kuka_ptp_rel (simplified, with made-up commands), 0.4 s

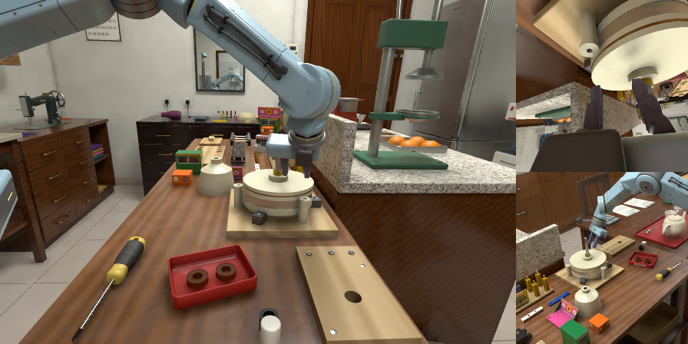R joints 8 60 -26 73 47 65 58, 720 -165 134, 36 34 -87, -68 73 1, 36. Torso joints 582. Base. Camera 323 -576 312, 53 79 -31, 84 -55 2

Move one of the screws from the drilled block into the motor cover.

PTP_REL {A1 2.05, A2 6.96, A3 -9.18, A4 -8.72, A5 -1.81, A6 0.20, A7 19.09}
GRIP(21.8)
